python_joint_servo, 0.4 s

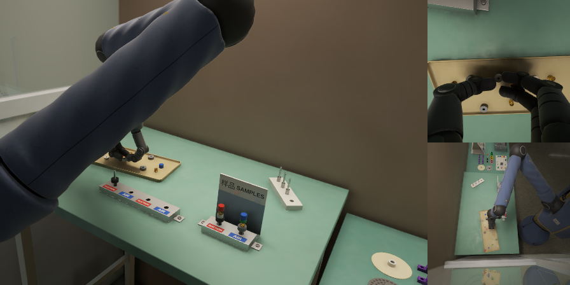R joints -15 129 14 115 -67 31 85, 610 -531 26, 1 0 -100, 68 73 1, 6, tips 0 -16 158, 15 14 160, -15 12 159. Torso joints 432. Base. Camera -394 -479 501, 88 -30 -37, -28 -96 9
arm.servo_j([-0.268, 2.258, 0.238, 2.012, -1.163, 0.535, 1.488])
arm.gripper.move(0.006)
arm.move_thumb(0.000, -0.016, 0.158)
arm.move_index(0.015, 0.014, 0.160)
arm.move_middle(-0.015, 0.012, 0.159)
torso.move(0.432)
base.move(0.000, 0.000, 0.000)

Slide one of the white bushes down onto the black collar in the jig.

arm.servo_j([-0.105, 2.276, 0.179, 2.132, -1.172, 0.584, 0.920])
arm.gripper.move(0.000)
arm.move_thumb(0.000, -0.013, 0.157)
arm.move_index(0.015, 0.012, 0.159)
arm.move_middle(-0.015, 0.011, 0.159)
